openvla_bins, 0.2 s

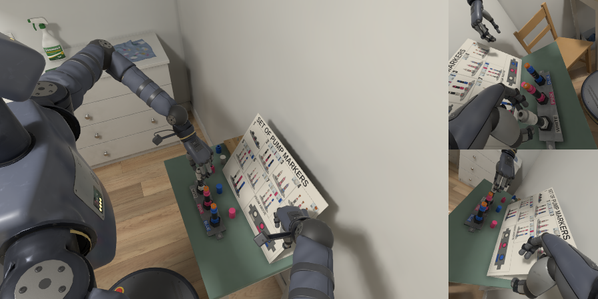R 160 231 772, 3 68 73, -8 -73 68, 45, tips 15 16 124, 23 77 125, 6 77 125, -10 40 66, -22 40 60. L -90 81 1025, 2 68 74, -71 -51 48, 36, tips 15 -21 124, 24 -72 125, 6 -71 125, -10 -40 66, -22 -39 59. Camera 929, -3 -68 -73

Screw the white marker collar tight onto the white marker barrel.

128 128 128 128 128 128 121 128 128 128 128 128 128 128 128 128 128 128 128 128 128 128 128 128 129 127 101 97 96 128 128 128 128 128 128 128 128 128 128 128 128 128 128 128
